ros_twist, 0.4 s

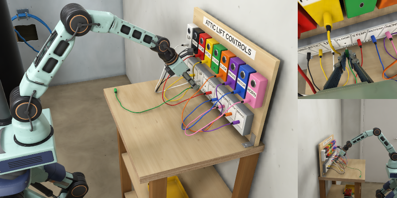R 739 53 97, 61 1 -79, 1 -100 0, 13. Base. Camera 159 -1032 823, 27 79 -55, 95 -32 0

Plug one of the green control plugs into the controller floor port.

twist: {linear: {x: 0.016, y: 0.006, z: -0.010}, angular: {x: 0.00, y: 0.00, z: 0.00}}
gripper: {position: 0.000}
cmd_vel: {linear: {x: 0.000, y: 0.000}, angular: {z: 0.000}}
